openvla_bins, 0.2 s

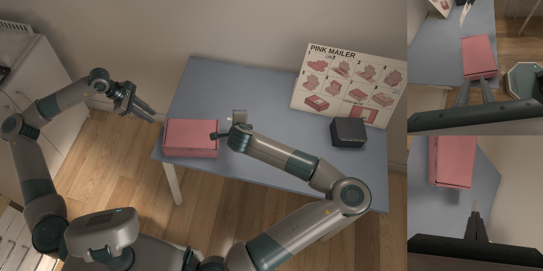R 130 -59 1207, 6 -27 96, 2 -96 -27, 0. L -211 -77 1270, 59 44 67, -7 86 -51, 27. Base. Camera 1207, -3 -51 -86

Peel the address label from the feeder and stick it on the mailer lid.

91 127 131 127 127 127 0 128 128 128 128 128 128 54 128 128 128
